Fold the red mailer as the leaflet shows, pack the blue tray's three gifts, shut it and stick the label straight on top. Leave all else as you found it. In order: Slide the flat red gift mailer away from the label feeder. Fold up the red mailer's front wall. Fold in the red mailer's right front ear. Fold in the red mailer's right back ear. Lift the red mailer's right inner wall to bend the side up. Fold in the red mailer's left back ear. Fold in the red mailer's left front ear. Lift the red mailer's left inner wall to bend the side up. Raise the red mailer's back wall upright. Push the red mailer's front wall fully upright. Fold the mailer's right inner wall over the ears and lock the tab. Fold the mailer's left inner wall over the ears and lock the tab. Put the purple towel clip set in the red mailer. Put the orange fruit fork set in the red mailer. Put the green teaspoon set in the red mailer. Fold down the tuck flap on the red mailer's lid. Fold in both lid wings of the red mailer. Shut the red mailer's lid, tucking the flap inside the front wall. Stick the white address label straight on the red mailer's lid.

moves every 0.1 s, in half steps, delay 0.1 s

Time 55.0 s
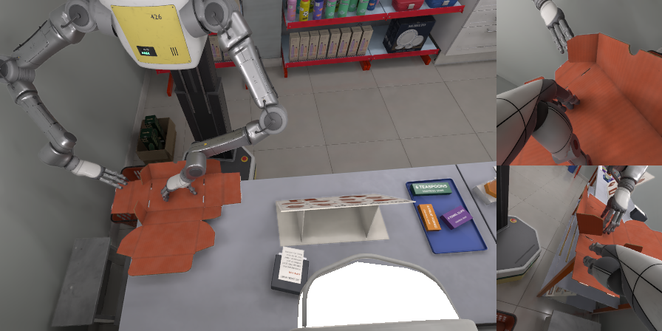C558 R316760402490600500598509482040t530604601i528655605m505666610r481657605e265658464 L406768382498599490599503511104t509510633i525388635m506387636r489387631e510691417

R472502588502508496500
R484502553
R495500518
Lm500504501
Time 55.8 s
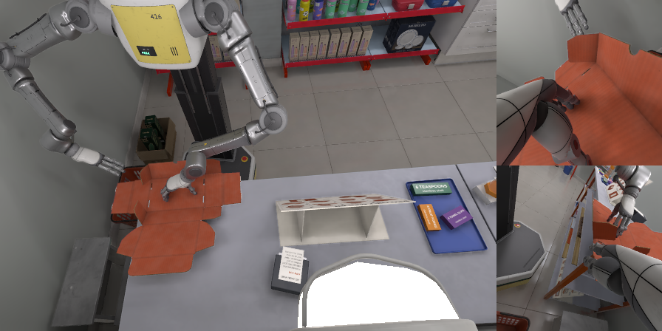C558 R312761416493600501597507478040t530604601i528655605m505666610r481657605e260651476 L406768382498599490599503511104t509510633i525388635m507387636r489387631e510691417

R479538538493524482500 L504512502
R475550546493530480500
R481556543493528480500 Lm499504500
R494568534490528479500
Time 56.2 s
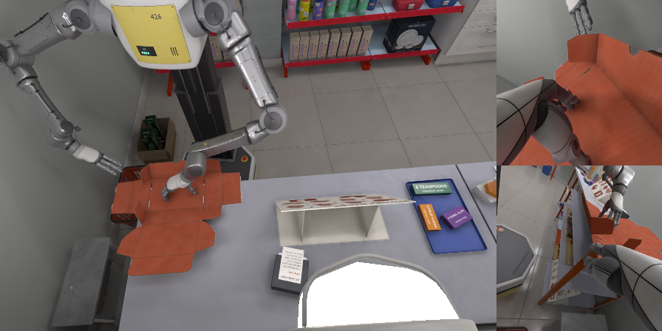C558 R308769423505600498592495462040t530604601i528655605m505666610r481657605e260653484 L406768382498599490599503511104t509510633i525388635m507387636r489387631e510691417

R508580528488528479500
R518588523489528481500
R519582513489526483500
R516552469491516491500e544570501 Lm500504502
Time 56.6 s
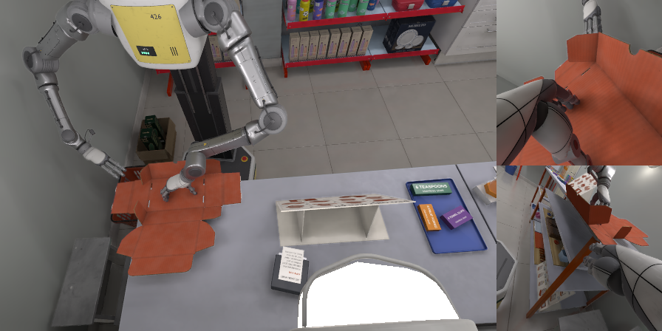C558 R310786428519597488581478446040t530604601i528655605m505666610r481657605e269672498 L406768382498599490599503511104t509510633i525387635m506387635r489387631e510691417

R511510427
R503462426500496502500 L504512500
R497428458502488500500
R498410478500480500500e460438475
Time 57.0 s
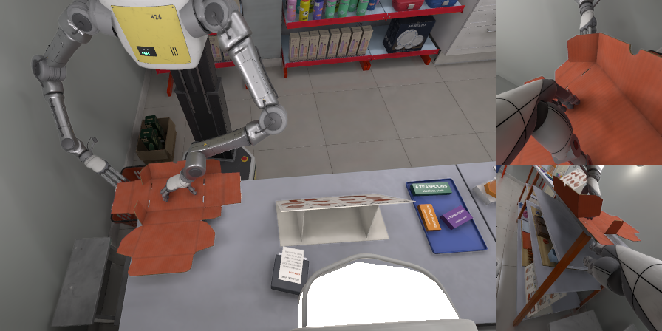C558 R311785417521597485579474444040t530604601i528655605m505665610r481657605e273680493 L406768382498600490599503511104t509510633i525387635m507387635r489387631e510691417

R504410478498474498500e466444470
R518414469495470492500m498501499e479462465
R533420462495468488500
R547428461497468488500m498502497
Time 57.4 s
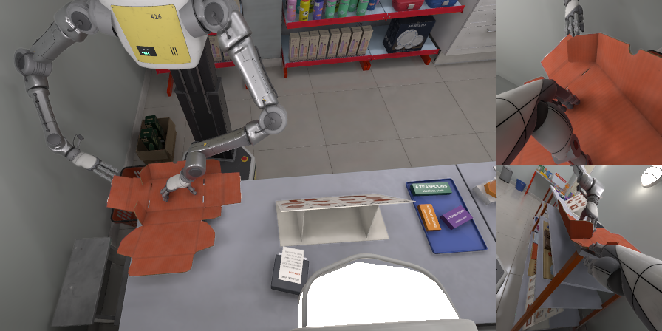C558 R314767411526596487587471460039t530604601i528655605m505664612r481657605e266668488 L406768382498599490599503511104t509510633i525387635m507387635r489387631e510691417

R555436462497470492500m499502497
R566442463500474496500
R574450465500476498500e504494442 Lm499504501
R578460468500478500500e508498439
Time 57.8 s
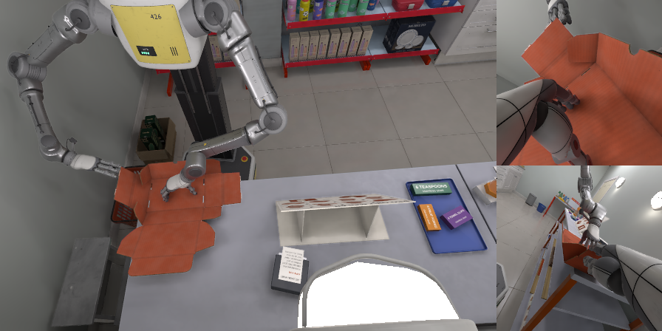C558 R326754403533594492592467480039t530604601i528655605m504665611r481657605e266666479 L406768382498599490599503511104t509510633i525387635m507387635r489387631e510691417

R584466474502478504500e512500437
R591476480503482510500m500501499e516502437
R593486483501484514500e519504434
R593500489501488514500e524512440
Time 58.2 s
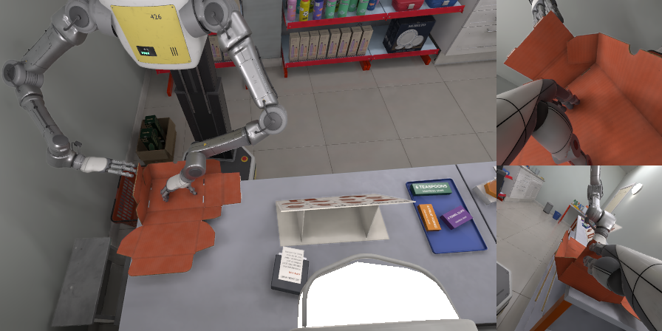C558 R343749398529596498596471493040t530604601i528655605m504666610r481657605e268665466 L406768382498599490599503511104t509510633i525387635m506387635r489387631e510691417

R590510496499492512500m500501499e528520448
R568510501499496508500
R536502501498498504500
R496478494500500504500m501502498
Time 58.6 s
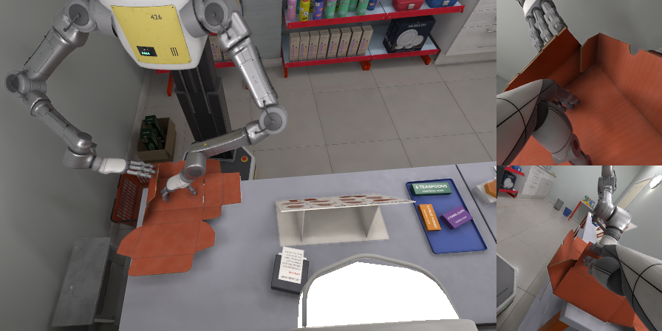C558 R359750397521598499598479498039t530604601i528655605m504665611r481657605e273668456 L406768382498599490599503511104t509510633i525387635m506387635r489387631e510691417

R467454486500502504500
R444434480500502504500 Lm500504502
R446428478500502506500 L504506502
R490450479501502510500 L506470502
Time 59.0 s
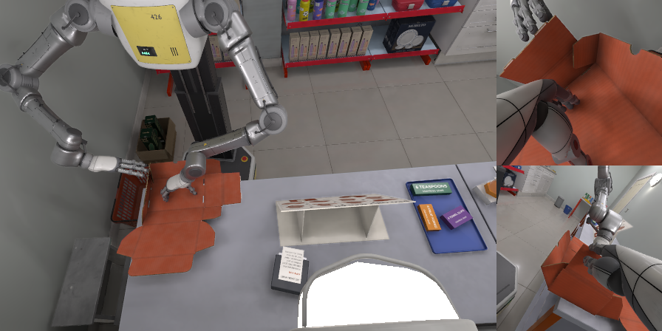C558 R351740394518598499598481498040t530604601i528655605m505667609r481657605e270662456 L406768382498599490599503511104t509509633i525387635m506387635r489387631e510691417

R545482483501500512500m500499501 L510434503
R575496485501500514500 L529430508502498498500t500501500m500500499
R581498486499500514500 L553454514504496498500t499508498m500497498
R579502488499500512500 L578474521506496496500t499509498
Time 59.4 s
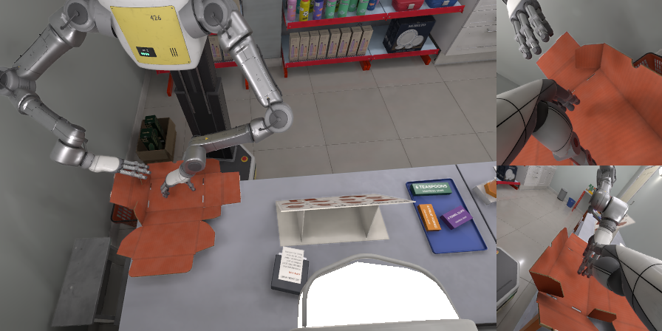C558 R359736390510600500599490497040t530604601i528655605m505666610r481657605e271660450 L410757383499600491599502512098t510503635i525387635m506390636r489387631e515687415

R577508489499500508500 L592480524506496496500
R571520487496500506500e547536457 L600482523506494494500m500499500
R565532487494500504500 L600484523506494494500
R561540488492500503500 L598482523506494494500
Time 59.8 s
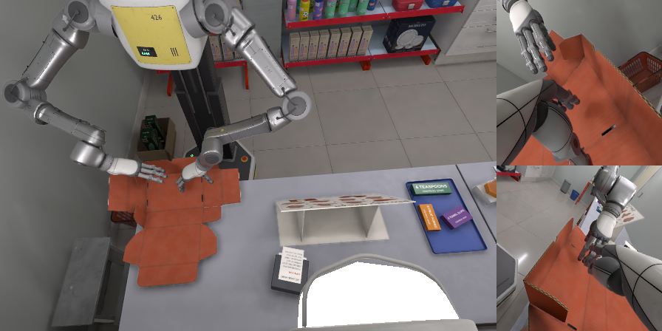C558 R374739387503600499600497497040t530604601i528655605m505666610r481657605e280667440 L430753387503600495599498516104t509510633i525387635m506388635r489387631e530678420

R561542490492500501500 L598482525506494494500
R559542490492500499500 L598482523506494494500
R557542490494500498500 L598484523506494494500
R555542490494500500500 L598484523506494494500
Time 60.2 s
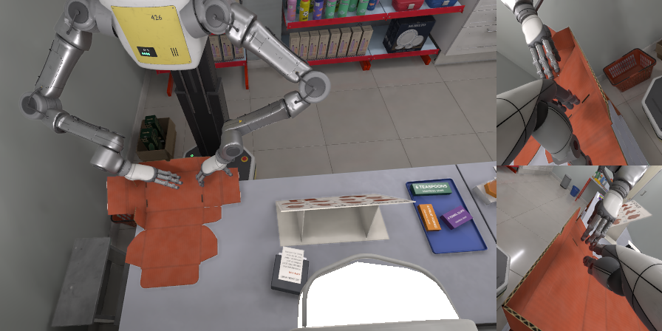C558 R387748384503600495600497497040t530604601i528655605m505666610r481657605e291677435 L451749392507600498598493520104t509510633i525387635m506387635r489387631e544665428

R553540490492500501500 L592484524506496494500
R534524496 L557490516506498496500
hold
hold
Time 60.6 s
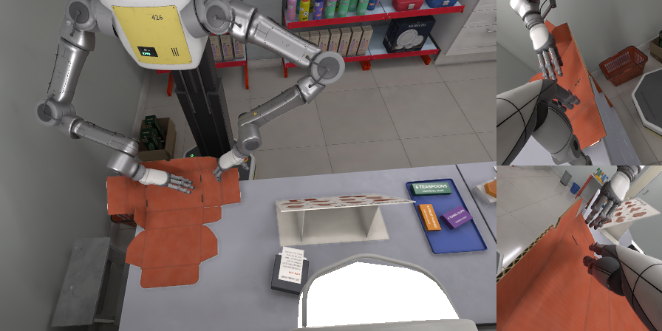C558 R396755382502600491600498497040t530604601i528655605m505666610r481657605e300684433 L467747396510599502597490523104t509510633i525387635m506387635r489387631e554652434

R496500502
R498500502 L498498502
hold
hold
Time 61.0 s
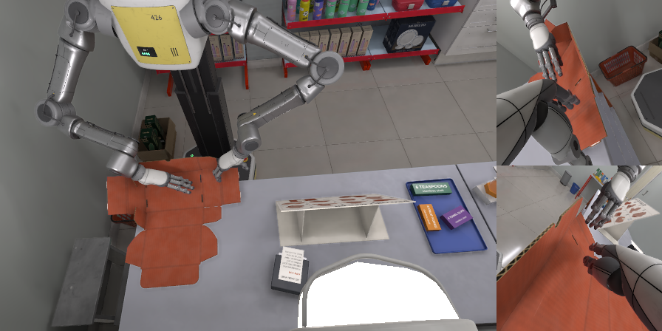C558 R396755382502600491600497497040t530604601i528655605m505666610r481657605e300685434 L466747396510599502597489522104t509510633i525387635m506387635r489387631e553652434

R496498504
hold
hold
hold
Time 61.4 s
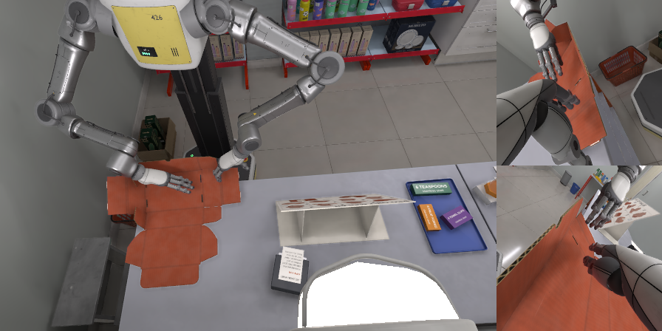C558 R396755382502600491600497497040t530604601i528655605m505666610r481657605e300684434 L466747396510599503597489522104t509510633i525387635m506387635r489387631e553652434

hold
Rt499498503i500498502m500499501
Rt495478519i499489511m500493507r501497503
Rt487442534i498480518m501480516r503490510
Rt482407530i497464525m501464520r506475519
Rt484408514i498472518m501464516r506470519
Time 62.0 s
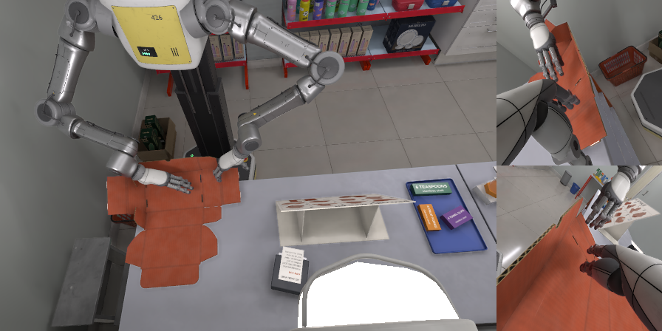C558 R395755382502600491600497497052t525583620i527645615m505658618r482653609e300684434 L466747396510599503597489522104t509510633i525387635m506387635r489387631e553652434

Rm501472510r505475514
Rt496470495i499490504m500482504r502482507
Rr501488504
Rm500495500
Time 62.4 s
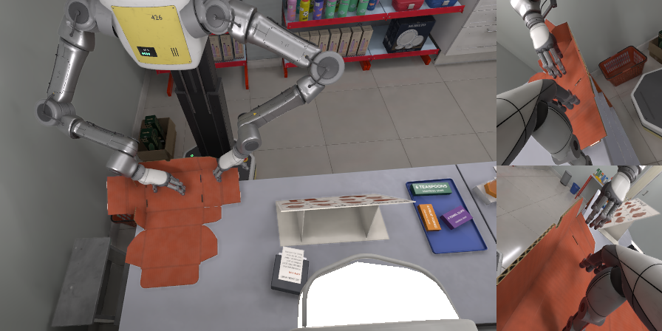C558 R395755382502600491600497497104t509494634i525616633m506618635r488621629e300684434 L466747396510599503597489522104t509510633i525387635m506387635r489387631e553652434

Lt500496501i500497499m500499500
Lt503476505i501486494m500491499r499497500
Lt510437501i503471483m500476495r498484495
Lt517407482i503465475m499460485r496476490
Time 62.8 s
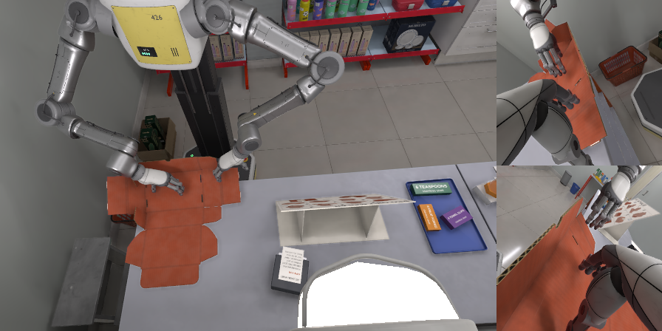C558 R395755382502600491600497497104t509490633i525612635m506613635r489614631e300684434 L466747396510599503597489522104t510504635i525383633m506385635r489386631e553652434

Lt517414468i503469474m498463482r494466480
Li502481481r494472479
Li501493492m499489490r496483485
Li500498497m500493492r498493493
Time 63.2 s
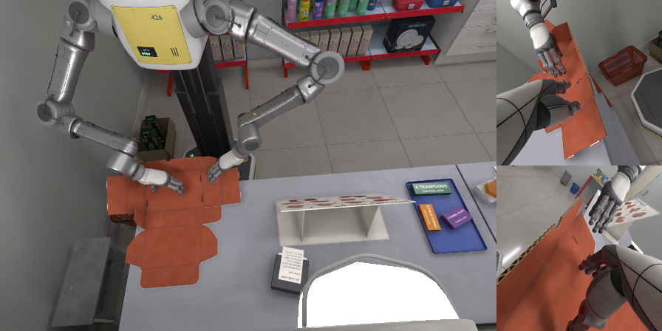C558 R395755382502600491600497497104t509490633i525612635m506613635r489614631e300684434 L466747396510599503597489522046t528407612i528347608m505342618r483350612e553652434

Lt502494494i500499499
R498512502 L507506481500498500500t501495495i500499499m500497497
R498532502500498500500 L522518446500496498500i500499498r500499499
R498544502 L534524419500494496500i500499498r500499498
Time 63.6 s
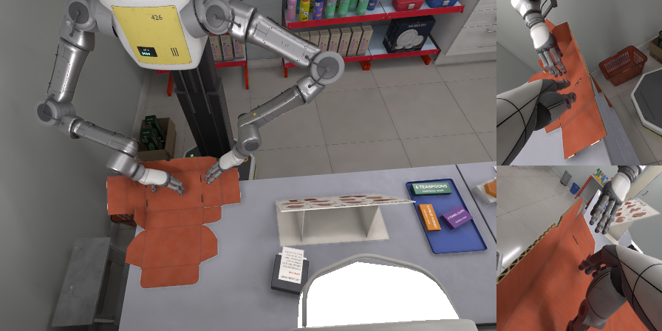C558 R395756382502600491600497497104t509490633i525612635m506613635r489614631e300685434 L467747394511599502597489523040t530397603i528347608m505335610r481343605e553651433

R498540500 L540526409502492494500t500499499i500498497
R496532500 L540526411502492494500e472486444
R498526502 L540526413500494496500r500499498e470490446
R498522504 L540524411500494496500
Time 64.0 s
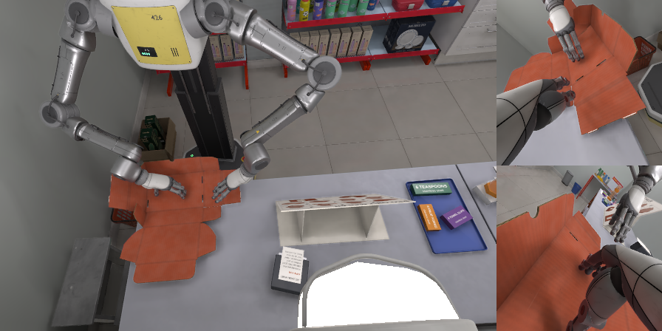C558 R395764382502600491600498498104t509490633i525612635m506613635r489614631e303687434 L475754376513599505595486527039t530396601i528346605m505335610r481345607e549649423

R498522504 L540524411500494494500
R498518502 L529534430500494494500
L510554467r500497497
L481554493
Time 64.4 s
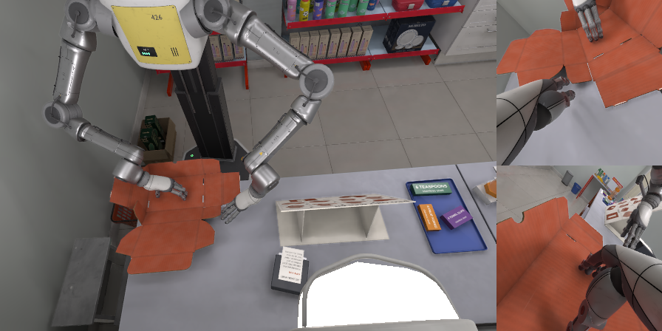C558 R395768382503600491600497498104t509489633i525612635m507612634r489614631e304689435 L483760359516599506593483531039t530395601i528345605m505335610r481346609e542650414

Ri501501500m500501501 L452534501r500497496
Rt500502501 L439494512498506500500r500498497
Rm500501502 L446456536498516500500r500499499
L448440552500526500500i503499498r500501500
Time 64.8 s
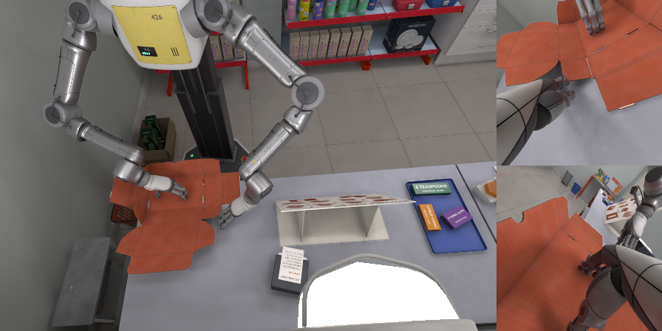C558 R396768382503600491600497498104t509488633i525612635m507612634r489614631e304689435 L476767358517598505594482531039t530395601i526346606m505335610r481343605e537657411

Rt500503501m499501502 L438450555500532500500i504498498
L422470538500528500500i504498498
Rm499502501 L413494520502516500500i504499499e462518467
L414516506i503500500
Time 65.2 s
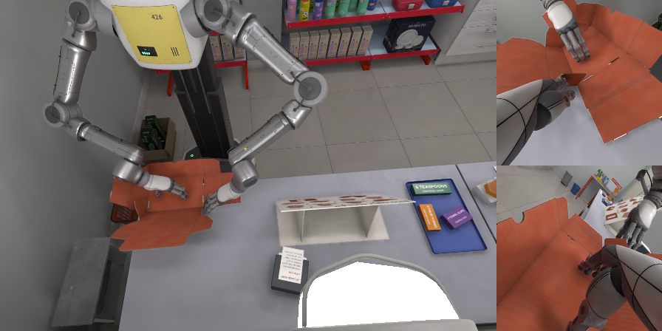C558 R395768382504599490600496498104t509489633i525612635m507612636r489614631e304689435 L464757367517599501598483513038t530395601i528345604m503336612r481344605e537654410

Rt500503501i499500500 L428536497500502500500i500501500m502496496
Rt500504501 L458532497i498500500m501497497
R498514502 L496504502
L534476506m501499498
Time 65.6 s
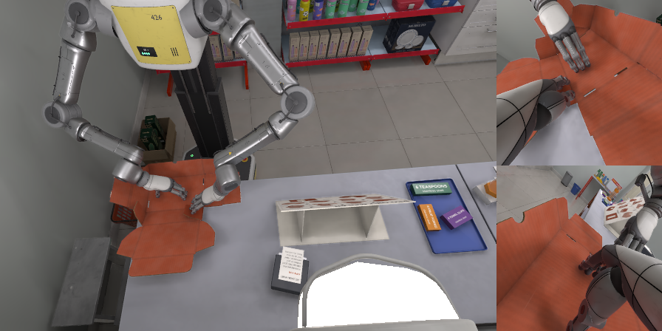C558 R395768382504599490600496498104t509489633i525613635m507613636r489614631e304689435 L449763367517598502598483510039t530395601i530345604m505334610r481344605e528662406

L563462506500498500500m500498498
L583472504500494500500m499500499
Rm499502500 L596496499500488500500m499501501
L589512516502486500500m499502502
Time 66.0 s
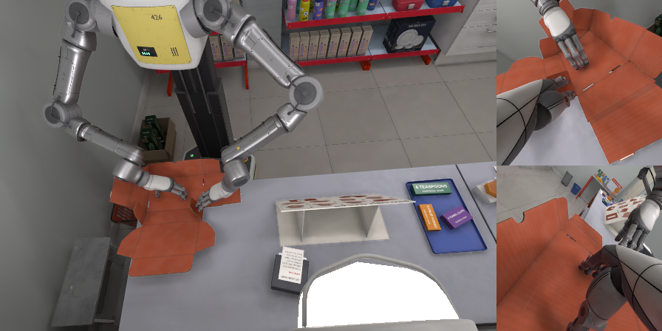C558 R395768382504599490600496498104t509489633i524613635m507612636r489614631e304689435 L460757368517599501598483512041t530395601i529345604m505332607r481344605e536654410

Rt501505501 L565510544502488500500m500501502
L543502575500492502500
L533496596498494502500
Rt501506502 L528494606498496502500
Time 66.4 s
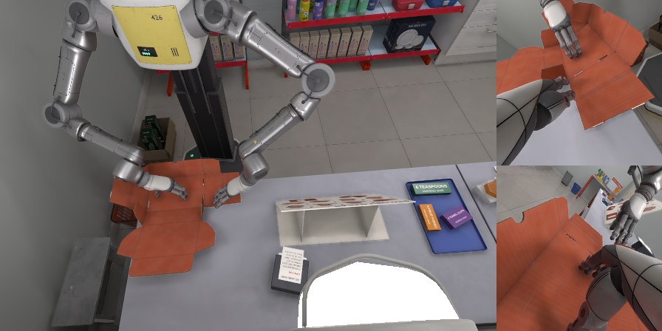C558 R395768382503600491600497498104t509489632i524613635m507612635r489614631e304689435 L475759376516599503597484520040t530395601i529345604m505334610r481344605e546651420

L524496611500496502500
L514498611
Rt501507502 L502502612500502500500
L492504613502506498500
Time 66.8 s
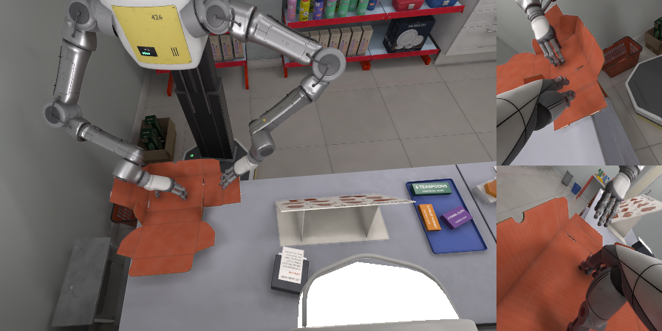C558 R395768382503599490600497498104t509489633i524613635m507613635r489614631e304689435 L480758399514599503596485523040t530395601i529345604m505334610r481344605e556650438

Rt501508502 L488506613502506498500
L486508607502506498500
Rt501508502m499502501 L487512599502506498500
Rt501509502 L489524577500504498500
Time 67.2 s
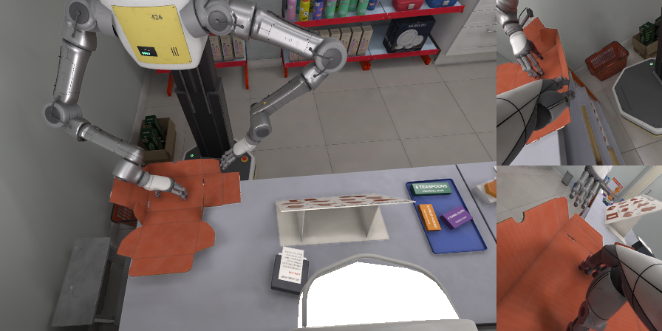C558 R395768382503599490600497498104t509489633i524613635m507613635r489614631e304689435 L479759422516599503597484519040t530395601i529345604m505334610r481344605e559654452

Rt501508501i501500500 L491544545500504498500m500499498
Rt501507501 L477546518m500500499
Rt501506501m499502501 L454530499m500501500
Rt501505501 L450502475m500501501
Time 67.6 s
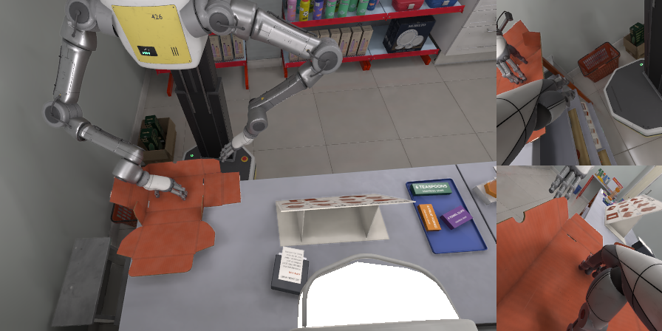C558 R395768382503599490600497498104t509489632i525613635m506613635r489614631e304689435 L476766433517598502597483516040t530395601i529345604m505334609r481344605e557662459

L470474442
L480454421500504500500r500499500
Rm499501501 L474448418500508500500r499499500
L457454425500508500500r499500500
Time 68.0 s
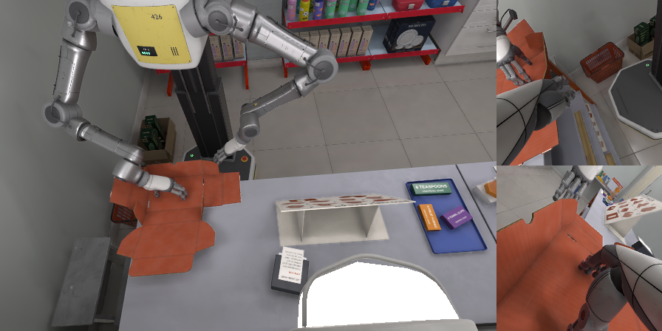C558 R395768382503599490600497498104t509490632i525612635m507613635r489614631e304689435 L469763423518598502597482515039t530395601i529345604m505335610r482344605e554665450

L443468432500506500500
L430488449500504502500r498499499
L422508467500502502500
L425522489m499497497r500499500
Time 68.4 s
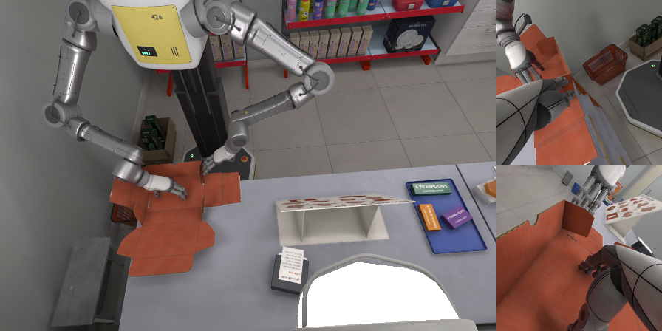C558 R395768382503599490600497498104t509490632i525612635m507613635r489614631e304689435 L458757409518598501598482510038t530395601i529345604m506337613r481344605e548666435

L440526508500500500500r501500500
L477514512i501499499
Rm498500501 L522490500
L556474496
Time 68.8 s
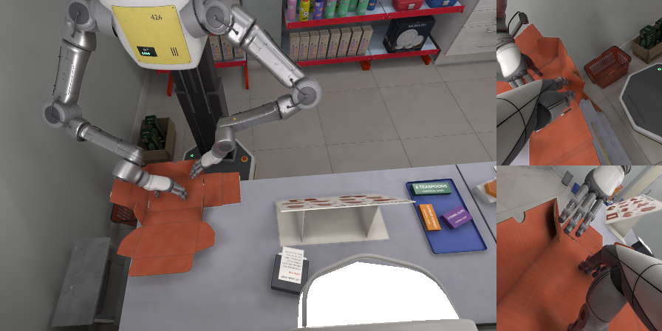C558 R395768382503599490600497498104t509490632i525612635m507614636r489614631e304689435 L446761408518598502598482510040t530395601i528345604m505334610r481343605e540676432

L568474503i501500500
L576488523500496500500i501500500
L581504546500494500500
L589514562498488504500
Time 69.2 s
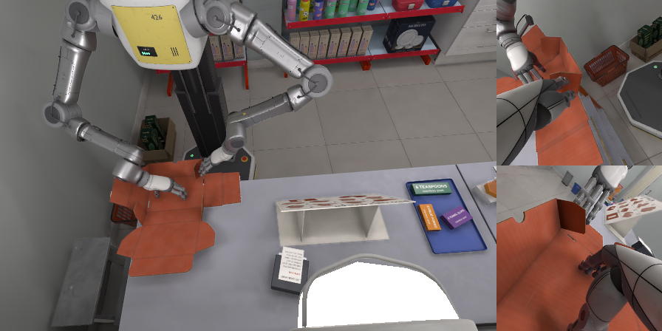C558 R395768382503599490600497498104t509490632i525612635m506613636r489614631e304689435 L459756409517599502598483511040t530395601i529345604m505334610r481343605e549665436

Rm499499500 L591516566499480508500
L585514562497472512500
L574512553497472512500i499500500
Rm499499501 L553508538499478508500
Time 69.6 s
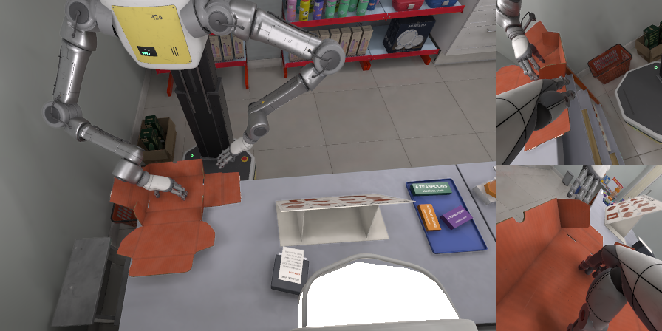C558 R395768382503600490600497498104t509490632i525612635m506613635r489614631e304689435 L477759422511599502596489524040t530395601i529345604m505334610r481343605e559656456

Ri499500500 L525504518498490504500
hold
L498500500
hold
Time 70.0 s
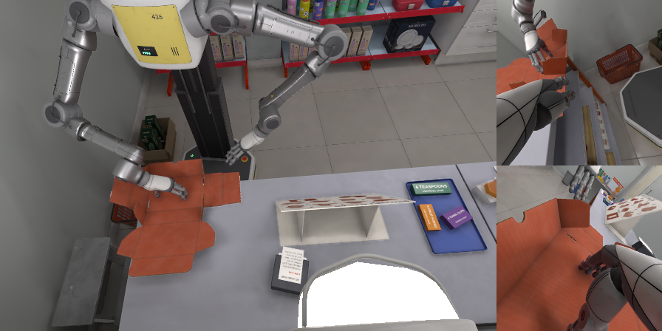C558 R395768382503600490600497498104t509490632i525612635m506613635r489614631e304689434 L484760427506600502594493533040t530395601i529345604m505334610r481343605e562653467

L503510512498494504500
Rm499499502 L512528529495482512500
L521546543491474519500
L521554547489472519500
